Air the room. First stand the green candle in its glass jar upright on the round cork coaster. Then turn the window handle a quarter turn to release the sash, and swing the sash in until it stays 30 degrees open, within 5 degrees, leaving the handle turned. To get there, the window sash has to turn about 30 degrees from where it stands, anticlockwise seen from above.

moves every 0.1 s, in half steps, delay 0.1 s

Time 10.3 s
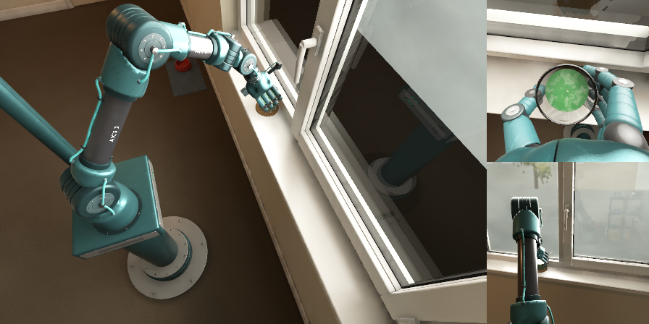C560 R525696442542589520544500410076t500450644i535531646m512544647r488545647l465536646

Rt500490500i500519500m500509500r500509500l500516500
Rt500488500i500521500m500511500r500511500l500516500
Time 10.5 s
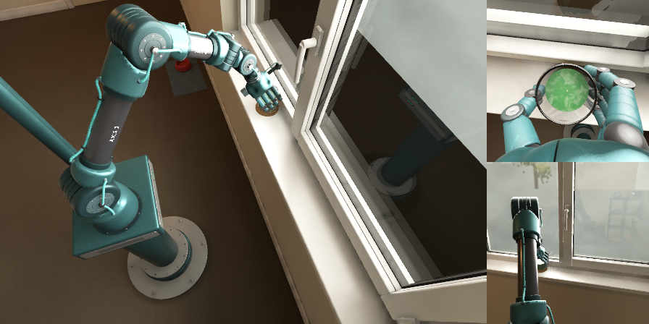C560 R525696442541589520544500410080t500449644i535534646m512546647r488548647l465540647

Rt500490500i500519500m500509500r500509500l500513500
Rt500494500i500511500
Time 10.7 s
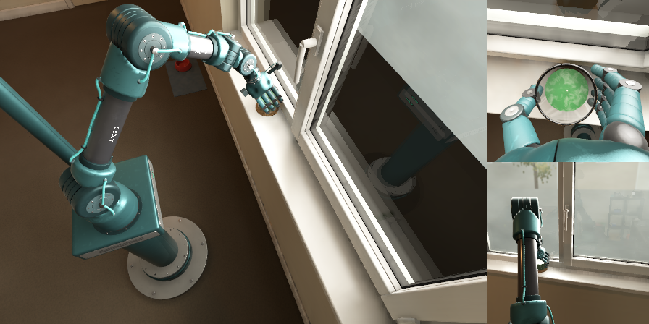C560 R525696442541589520544500410092t500443644i535547647m512553647r488554647l465550647

Rt500498500r500501500
Rt500501500
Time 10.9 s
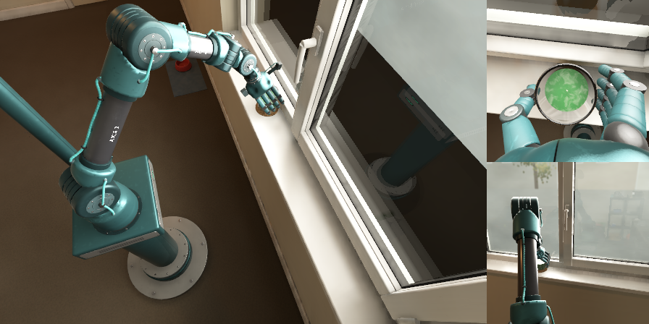C560 R525696442542589520544500410101t500439645i535557647m512557647r488559647l465557647

R494486497
R484464493
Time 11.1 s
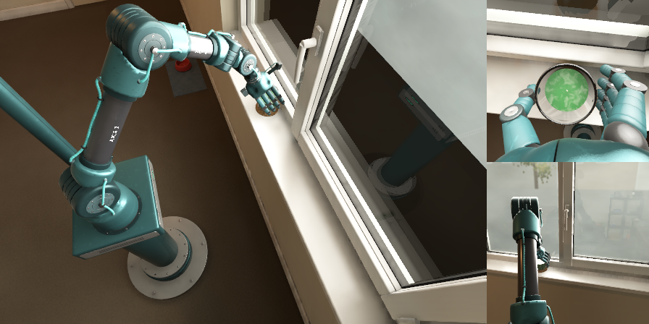C560 R525696442542589520544500410100t500440645i535558647m512558647r488558647l465557647

R469434485
R459412479
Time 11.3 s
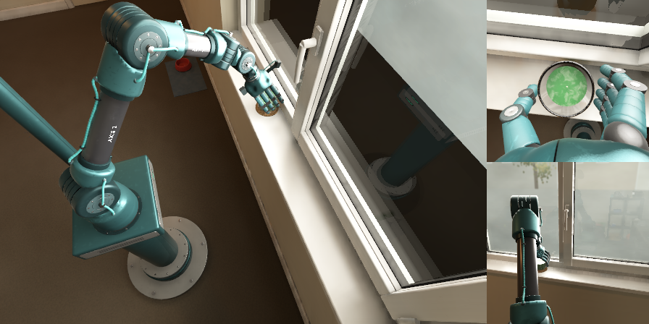C560 R523692441542589520544500410100t500440645i535558647m512558647r488558647l465558647

R456396470501500497500t500504500i500497500m500498500r500498500l500497500
R462392459502500495500t500507500i500493500m500495500r500494500l500494500
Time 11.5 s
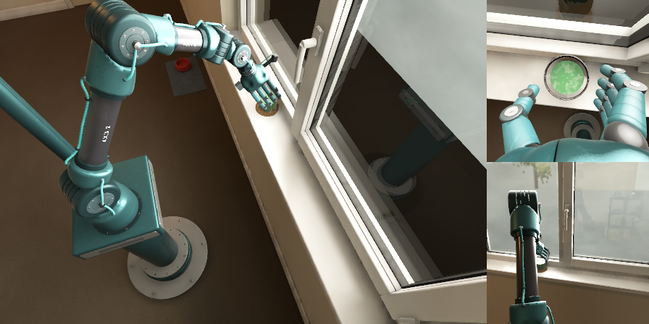C560 R519684439542589521544500410100t500440645i535558647m512558647r488558647l465558647

R471396447505502488500t500510500i500490500m500491500r500491500l500490500
R480402435508502482500t500510500i500489500m500489500r500489500l500489500
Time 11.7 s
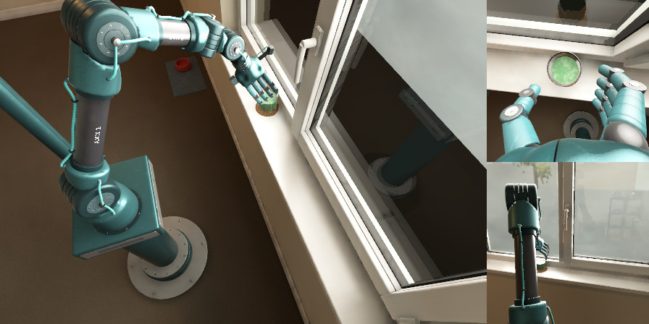C560 R515673435544587521544500410093t500444645i535553647m512555647r488555647l465554647

R486404425511502478500i500489500m500489500r500489500l500489500
R491406422512502475500t500506500i500489500m500489500r500489500l500489500
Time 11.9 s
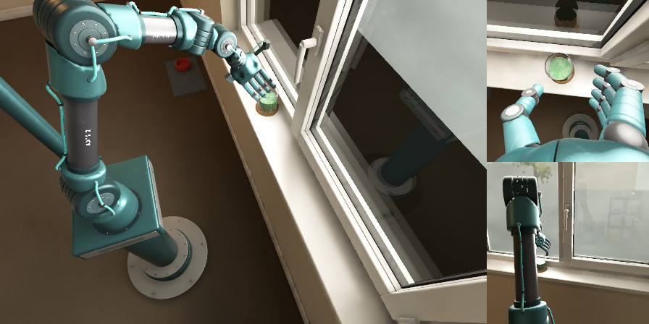C560 R514664429550583524543500410081t500449645i535547647m512548647r488548647l465547647

R495406421512502475500t500506500i500488500m500489500r500489500l500488500
R499408420511502474500t500507500i500489500m500489500r500489500l500489500
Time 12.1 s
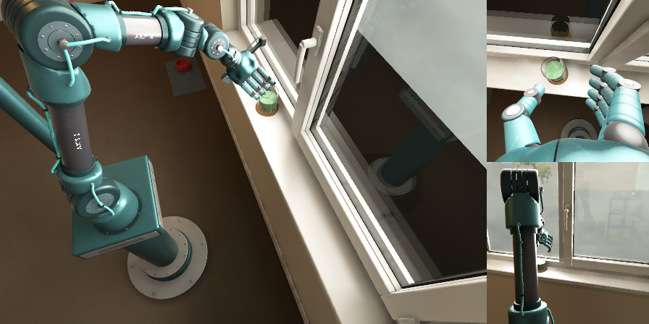C560 R513655421556578527542500409073t500451645i535540647m512542647r488542647l465540647

R507410421511502474500t500509500i500495500m500495500r500495500l500495500
R511412421512502473500t500509500i500496500m500495500r500495500l500496500
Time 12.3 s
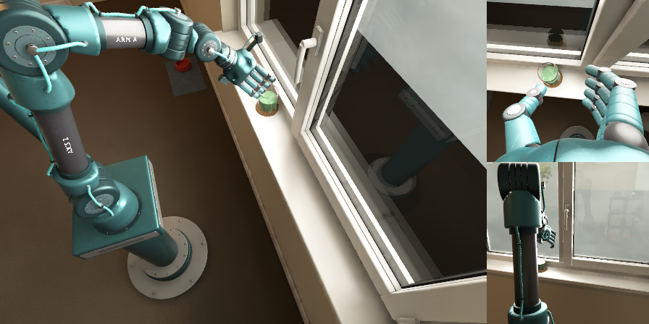C560 R513646414563572529542500409063t500454645i535534647m512535647r488535647l465534647

R519412419513502470500t500510500m500496500r500496500
R522412419513502470500t500502500m500498500r500498500
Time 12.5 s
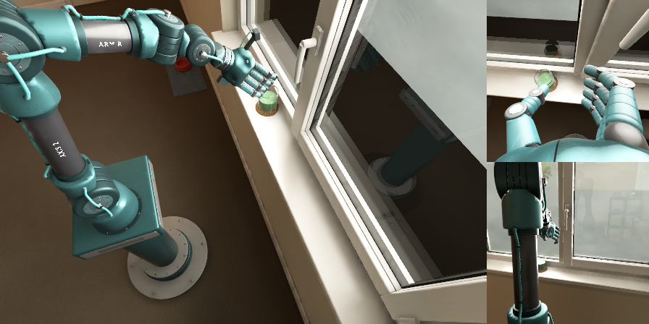C560 R514638406569565532542500409057t500459645i535533647m512534647r488534647l465533647

R525418425514502472500t500514498i500493499m500493499r500493499l500493499
R525426429513502474500t500502500i500499500m500499500r500499500l500499500
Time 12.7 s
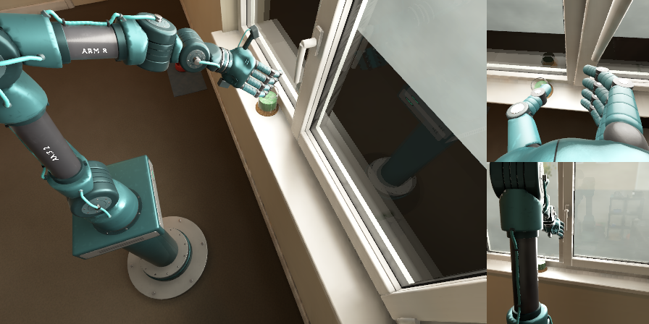C560 R517629399575556534541500409053t500461645i535531647m512532647r488532647l465531647

R523438442511502478500t500504500
R517454456506502483500t500501500m500502500
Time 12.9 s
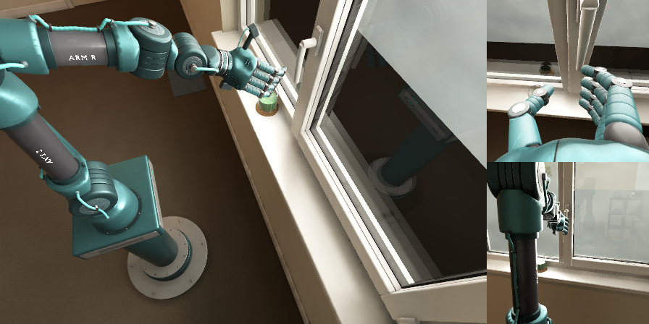C560 R519622392580548536541500409046t500466644i535529646m512530647r488530647l465529647

R511472474503502489500r500501500
hold
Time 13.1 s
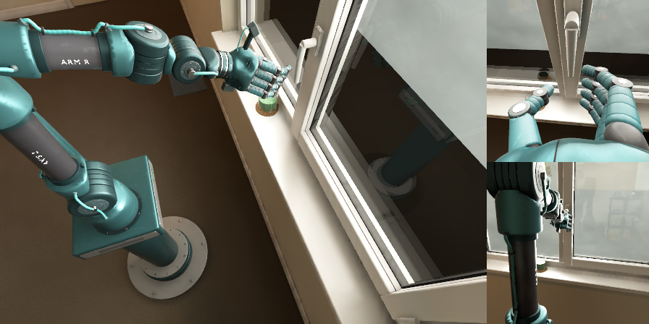C560 R521618389582544536540500408047t500466644i535530647m512531647r488531647l465530647

R503496496
hold
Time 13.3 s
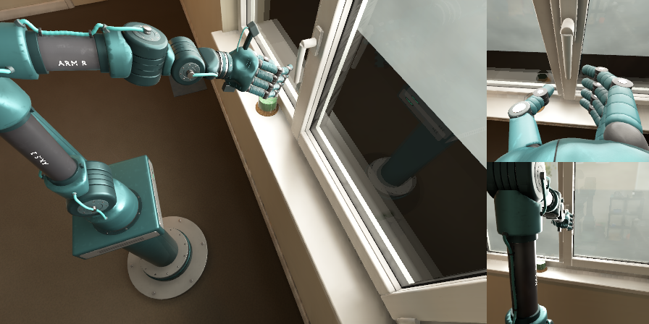C560 R521617388583543536540500408047t500466644i535530647m512531647r488531647l465530647

hold
R525512512t500504500i500497500m500496500r500496500l500497500
R548524521i500498500m500498500r500498500l500498500
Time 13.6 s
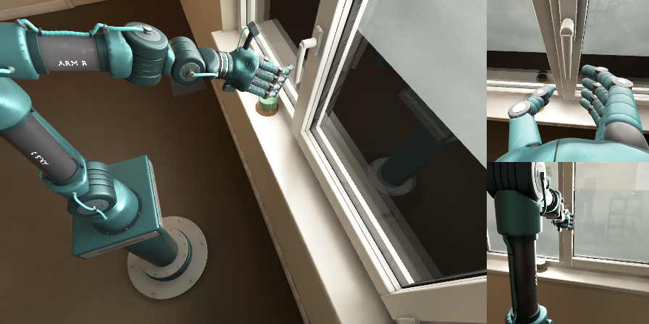C560 R521617388583543536540500408046t500466644i535530647m512531647r488531647l465530647

R569536530t500515497i500494499m500494499r500494499l500494499
R569534530t500502500i500498500m500498500r500497500l500497500
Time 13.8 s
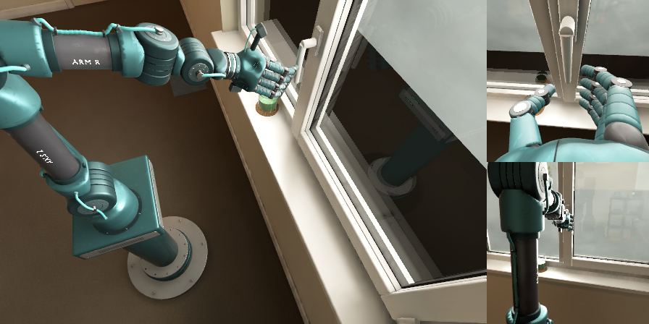C560 R527620390583543536540500408042t500469644i535528647m512529647r488529647l465529647

R561532528t500503500i500495500m500495500r500495500l500495500
R544524521t500503501i500496500m500496500r500495500l500496500
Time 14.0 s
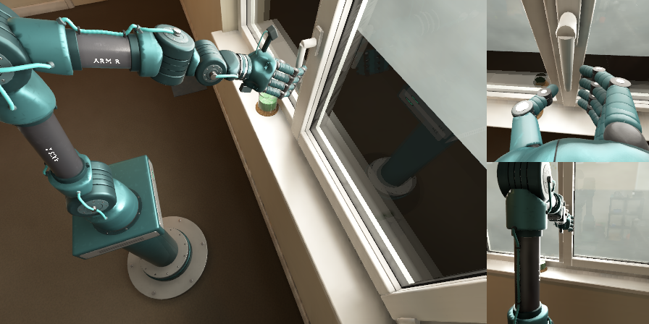C560 R533623393583543536540500408035t500474644i535526646m512527646r488526647l465526646

R525512512i500495500m500495500r500495500l500495500
Rt500504500i500495500m500495500r500495500l500495500
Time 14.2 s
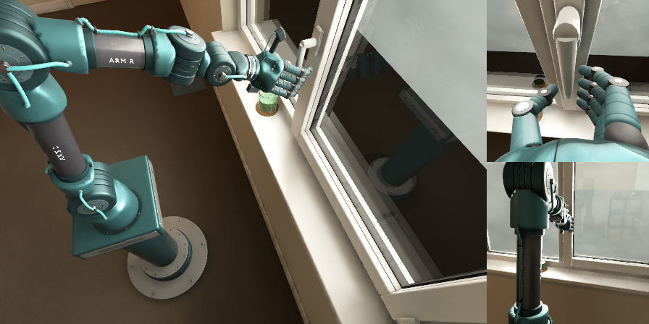C560 R537626395583543536540500408031t500474644i535523646m512524647r488523647l465523646

Rt500505500i500496500m500495500r500495500l500495500
Rt500505500i500495500m500495500r500495500l500495500
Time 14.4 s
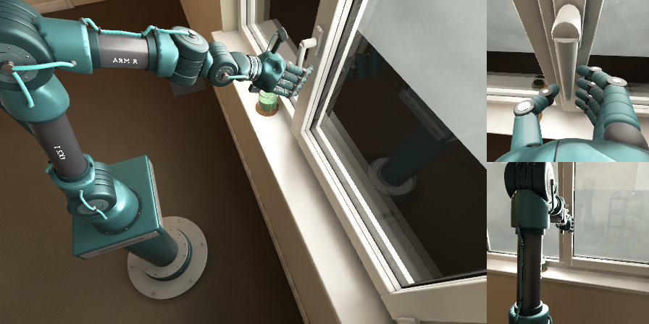C560 R538626395583543536540500408026t500476644i535521646m512521647r488520647l465520647

Rt500505500i500495500m500495500r500495500l500495500
Rt500505500i500495500m500495500r500495500l500495500
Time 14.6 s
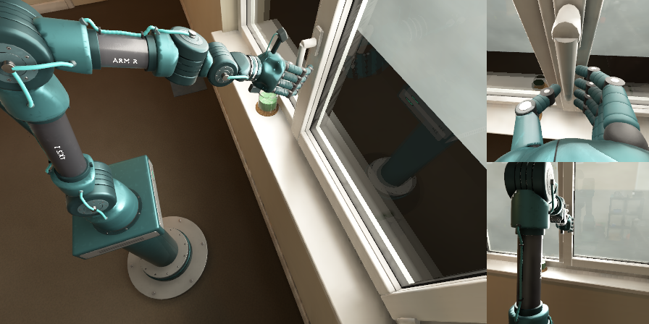C560 R538626395583543536540500408021t500479644i535518646m512518647r488517647l465518647

Rt500505500i500495500m500495500r500495500l500495500
Rt500505500i500495500m500495500r500499500l500495500
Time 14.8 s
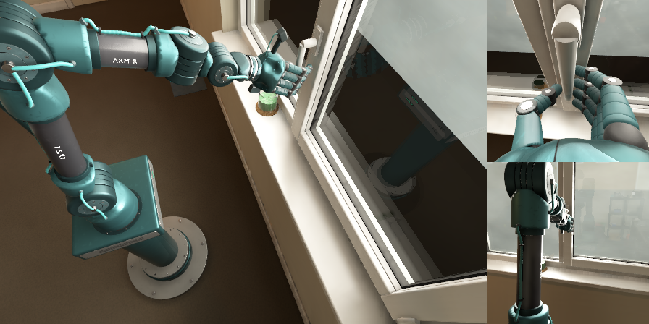C560 R538626395583543536540500408016t500481644i535515646m512515647r488515647l465515647

Rt500505500i500495500m500495500l500495500
Rt500499500i500495500m500495500l500495500
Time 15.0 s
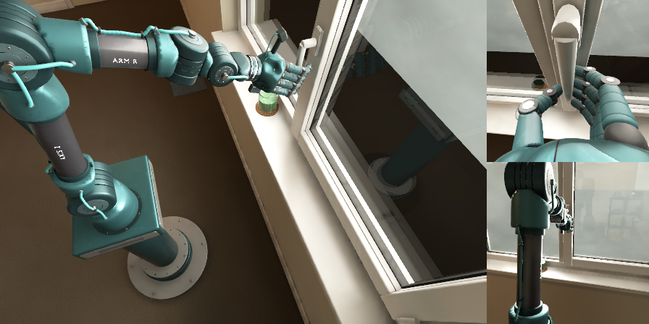C560 R538626395583543536540500408013t500483644i535512647m512513647r488515647l465512647

Rt500499500i500495500m500495500l500499500
Ri500495500m500495500l500500499
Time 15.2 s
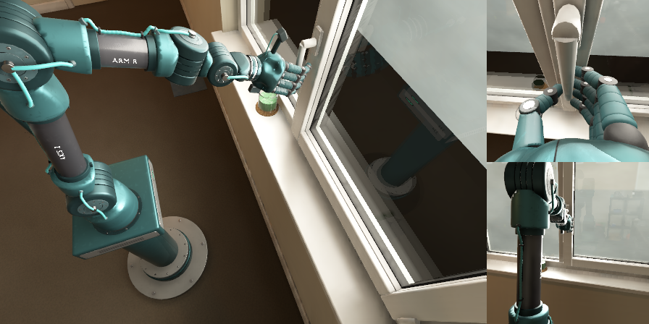C560 R538626395583543536540500408012t500483645i535510647m512510647r488516647l465511647

Rt500502499i500497500m500499499r500498499l500498499
R503498494497500499500t500515494i500496498m500494497r500493497l500492497
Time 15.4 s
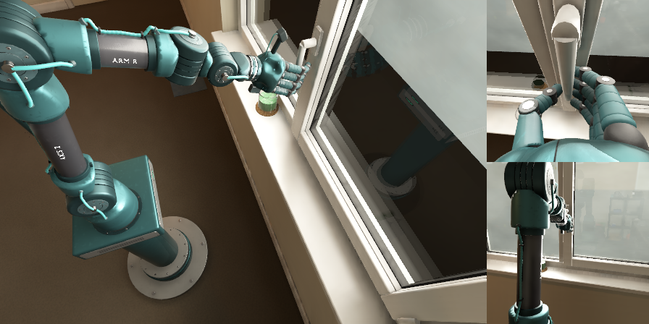C560 R538626395583543536540500408011t500482645i535506647m512509647r488515647l465512647

R507498480491500496500t500526487i500492496m500490495r500488496l500487496
R511494466480500493500t500524488i500493496r500490496l500489496
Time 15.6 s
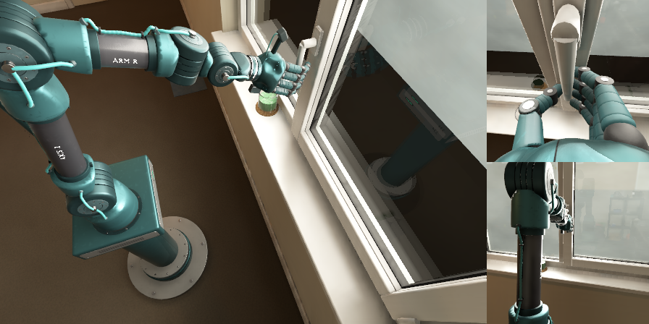C560 R538626395583543536540499408009t500484644i535505646m512508646r488514646l465509646

R513492457471502489500t500527485i500494497r500491497l500491496
R516488450463502486500t500531483i500496498m500492496r500491497l500491496
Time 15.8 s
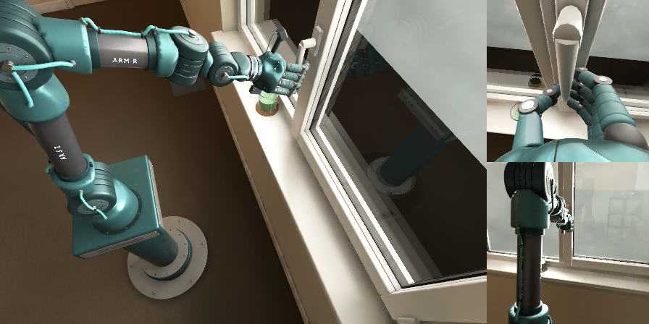C560 R538625394584543534541492409007t500481645i535500643m512504645r488509645l465504645

R517486445460504486500t500537479i500496498m500492496r500493497l500493497
R517480445460504486500t500537479
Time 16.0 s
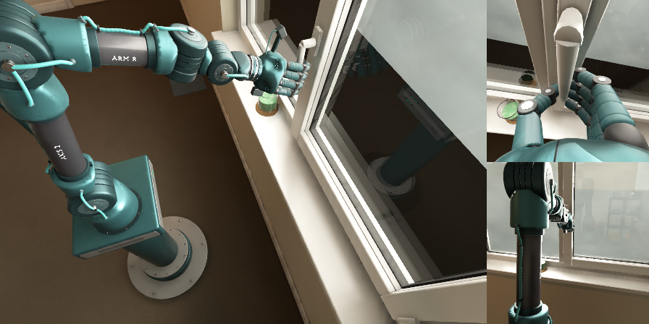C560 R539625391585543529541479411007t500480645i535498642m512502644r488507644l465501643

R515476444459504484500i500499499
R514472447459502484500
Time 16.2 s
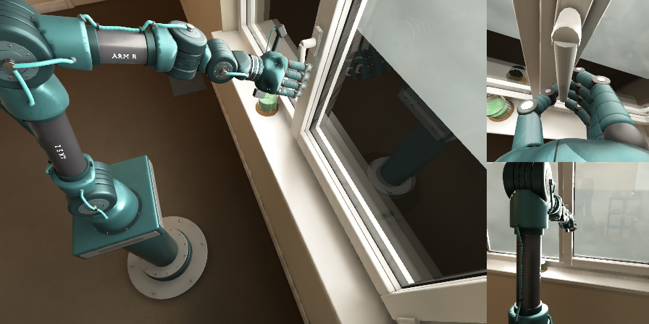C560 R540624388587543523540467414006t500480645i535496641m512501644r488506644l465501643

R513468449459502484500
R513464449459504484500
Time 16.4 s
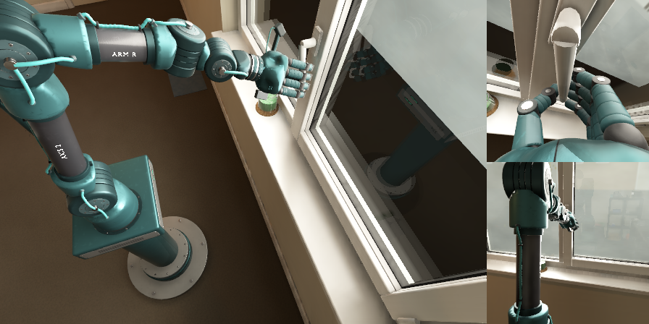C560 R541623385589542518538454420006t500480645i535496641m512501644r488506644l465501643

R512460452459504484500
R512456455461504483500
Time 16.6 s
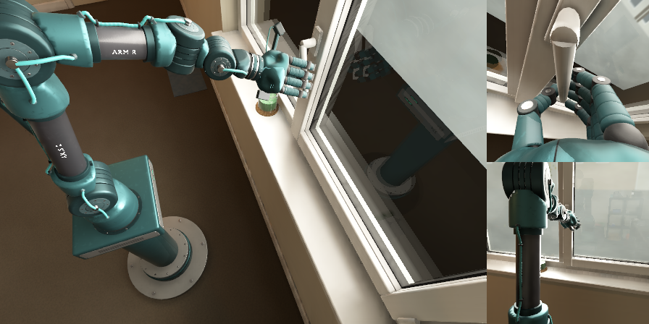C560 R542621383591540513536442427006t500480645i535496641m512501644r488506644l465501643

R511452457461502483500
R508450461461502483500
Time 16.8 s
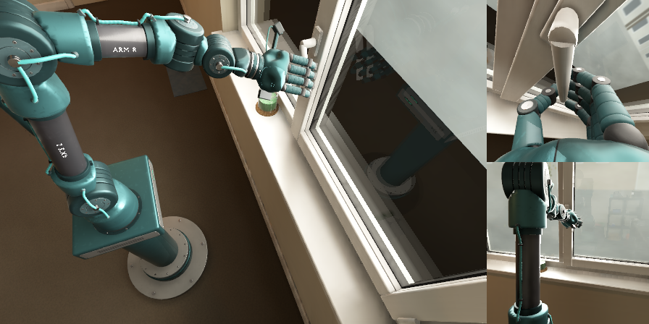C560 R543619380592538507533432435006t500480645i535496641m512501644r488506644l465501643

R507446464461502483500
R506444469461502483500
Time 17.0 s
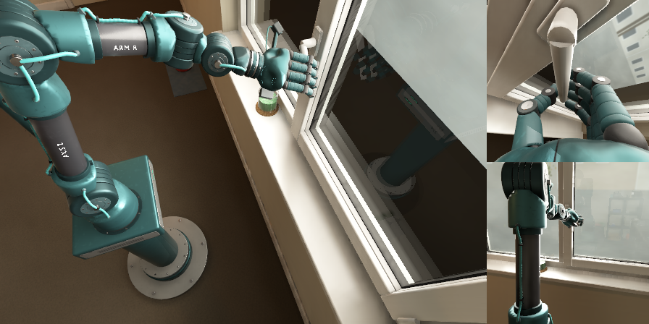C560 R544617378594534503530422444006t500479645i535496641m512501644r488506644l465501643

R505442472461502483500
R503440476463502482500
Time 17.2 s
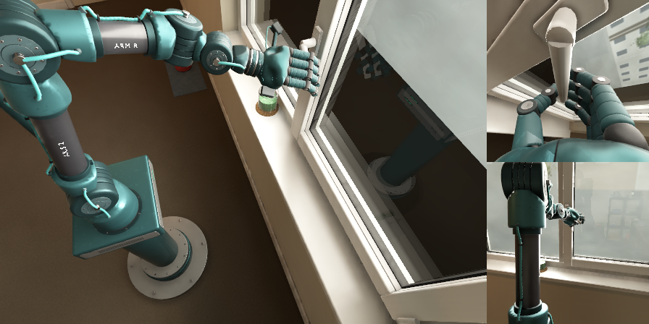C560 R544614377595531499527415455006t500479645i535496641m512501644r488506644l465501643

R502436478463500482500
R500436484463500482500
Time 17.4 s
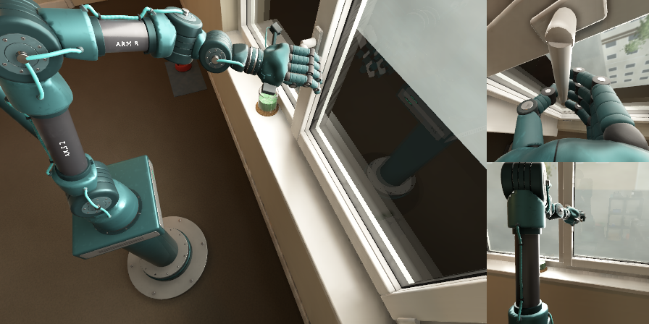C560 R545611375596526495523409466006t500479645i535496641m512501644r488506644l465501643

R499434489462500480500
R496424493464500481500
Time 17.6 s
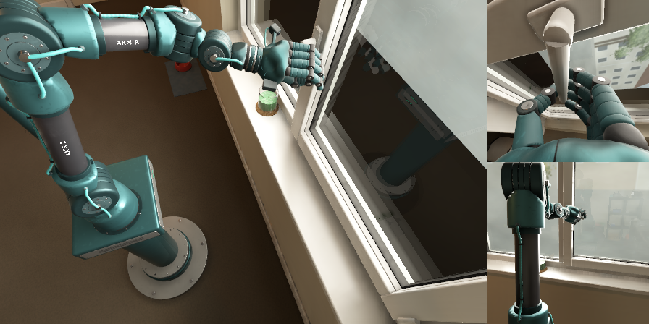C560 R545608374597521492519404478006t500479645i535496641m512500643r488506643l465501643

R496426497468500483500
R496440502474500487500
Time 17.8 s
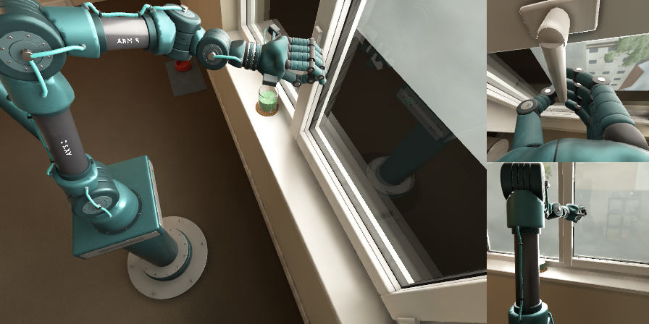C560 R545603374598515490514401491006t500478646i535496641m512499643r488505643l465502643

R496458505481500490500m500497498
R496464505489498492500
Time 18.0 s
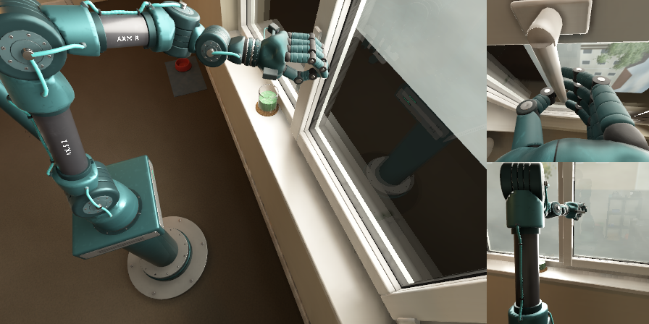C560 R545600374599511488511401500006t500477646i535496641m512498642r488504643l465501643

hold
Rt500541478
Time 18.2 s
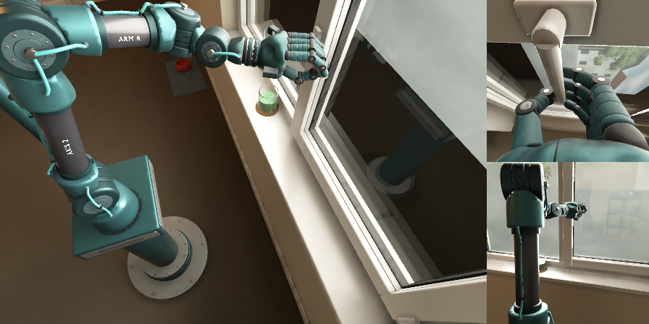C560 R545600374599509488510401503006t500476646i535496641m512498642r488503642l465499642

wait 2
R483472494499498503500
R468476488498496508500
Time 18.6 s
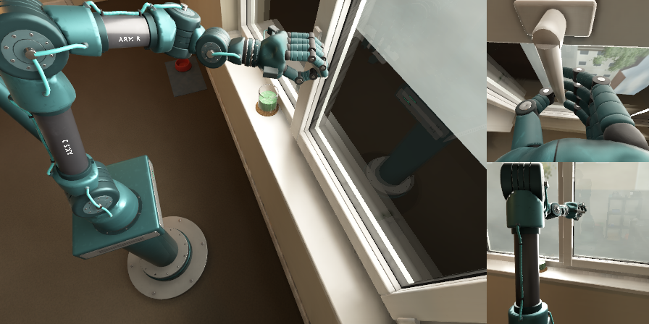C560 R545600374599509488509400504006t500476646i535496641m512497642r488503642l465499642

R448484476495492516500
R433492466492490523500
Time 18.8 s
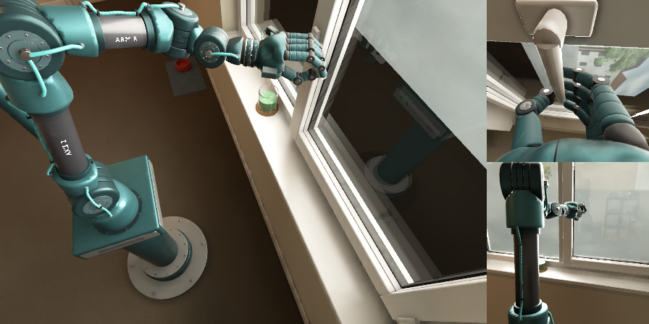C560 R543600373599511489512401505006t500476646i535496641m512497642r488503642l465499642

R419496456488486527500
R407496447485484531500l500496498
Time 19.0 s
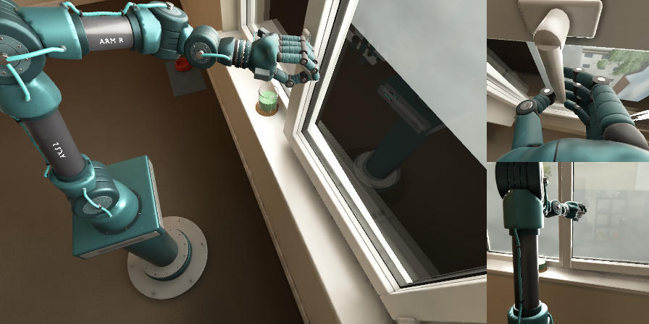C560 R538600371598517492518402508005t500478646i535496641m512498642r488504643l465500643

R402490438483482535500
R401494433481482536500
